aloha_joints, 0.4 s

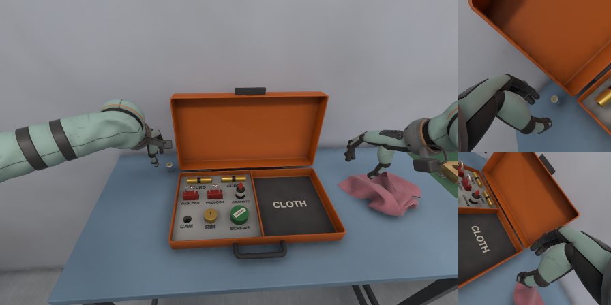R joints 58 100 -44 118 104 -55 34, 491 -323 170, 8 4 -100, 92 37 9, 44, tips 12 11 105, 18 67 105, 3 68 105. L joints 85 56 -69 96 77 -81 89, 619 157 108, 6 0 -100, -100 0 -6, 38, tips 13 -14 104, 18 -64 105, 3 -65 106. Torso joints 220. Base. Camera 163 -5 494, 77 -6 -64, -6 -100 1
[1.486, 0.970, -1.213, 1.672, 1.344, -1.422, 1.547, 0.47, 0.013, -0.014, 0.104, 0.018, -0.064, 0.105, 0.003, -0.065, 0.106, 1.016, 1.750, -0.770, 2.063, 1.819, -0.955, 0.598, 0.54, 0.012, 0.011, 0.105, 0.018, 0.067, 0.105, 0.003, 0.068, 0.105, 0.220, 0.000, 0.000, 0.000]

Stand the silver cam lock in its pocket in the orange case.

[1.463, 0.802, -1.213, 1.372, 1.275, -1.292, 1.382, 0.47, 0.013, -0.014, 0.104, 0.018, -0.064, 0.105, 0.003, -0.065, 0.106, 1.017, 1.753, -0.770, 2.067, 1.818, -0.954, 0.600, 0.54, 0.012, 0.011, 0.105, 0.018, 0.068, 0.105, 0.003, 0.068, 0.105, 0.220, 0.000, 0.000, 0.000]
